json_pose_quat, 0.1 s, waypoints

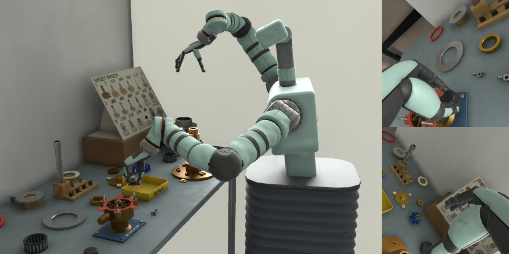R 404 0 442, 0 0 -100, 100 0 0, 81, tips 13 -10 103, 18 89 104, 3 90 105. L 525 356 119, 0 1 -100, -90 -43 0, 7, tips 12 -26 104, 13 -54 105, 5 -38 52. Base. Camera 64 1647 667, 20 -95 -26, -98 -20 -1
{"right": {"position": [0.404, 0.000, 0.442], "rotation": [0.000, -0.707, -0.707, 0.000], "gripper": 0.081, "thumb": [0.013, -0.010, 0.103], "index": [0.018, 0.089, 0.104], "middle": [0.003, 0.090, 0.105]}, "left": {"position": [0.525, 0.356, 0.119], "rotation": [0.003, -0.844, 0.536, 0.002], "gripper": 0.007, "thumb": [0.012, -0.026, 0.104], "index": [0.013, -0.054, 0.105], "middle": [0.005, -0.038, 0.052]}, "base": [0.000, 0.000, 0.000]}

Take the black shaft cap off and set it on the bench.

{"right": {"position": [0.404, 0.001, 0.442], "rotation": [0.000, -0.707, -0.707, 0.001]}, "left": {"position": [0.524, 0.345, 0.094], "rotation": [-0.001, -0.840, 0.542, -0.001], "gripper": 0.000, "thumb": [0.014, -0.042, 0.099], "index": [0.016, -0.038, 0.100]}, "base": [0.000, 0.000, -0.001]}
